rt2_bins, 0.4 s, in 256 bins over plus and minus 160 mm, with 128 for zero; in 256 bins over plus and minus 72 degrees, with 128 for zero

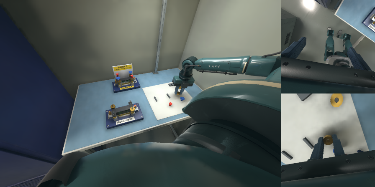R 322 -510 31, 0 0 -100, -58 -81 0, 24. L 300 217 337, 0 0 -100, 0 -100 0, 110. Base. Head -34 46. Camera 96 -46 478, 58 -40 -71, -57 -82 0

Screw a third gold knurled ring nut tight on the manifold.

0 134 168 162 128 128 139 254 128 128 128 128 128 128 0 128 128 128 128 128
